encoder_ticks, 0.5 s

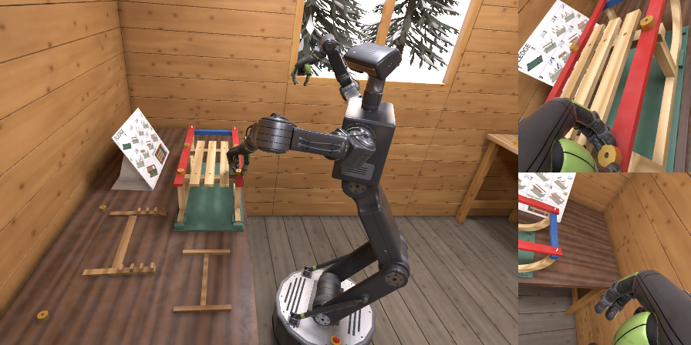R joints 85 77 -30 114 84 -114 38, 360 -402 479, 0 0 -100, 98 -18 0, 34, tips 15 22 125, 24 71 126, 6 72 126, -10 40 66, -22 39 60. L joints 115 47 -124 123 59 -48 68, 459 137 219, 1 1 -100, -92 38 0, 18, tips 15 -31 124, 23 -63 125, 6 -65 125, -9 -40 57, -21 -40 52. Torso joints 457. Base. Camera 65 1186 831, 25 -84 -48, -94 -32 7
3017,2930,1708,3344,3009,750,2480,34,15,22,125,24,71,126,6,72,126,-10,40,66,-22,39,60,3355,2579,636,3446,2719,1503,2820,18,15,-31,124,23,-63,125,6,-65,125,-9,-40,57,-21,-40,52,457,0,0,2048

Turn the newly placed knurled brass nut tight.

3014,2931,1708,3346,3009,753,2481,35,15,22,125,24,72,126,6,71,126,-10,40,66,-21,39,59,3325,2628,654,3333,3147,1659,2051,3,14,-41,122,23,-60,124,6,-58,123,-10,-43,56,-21,-42,51,458,0,0,2048
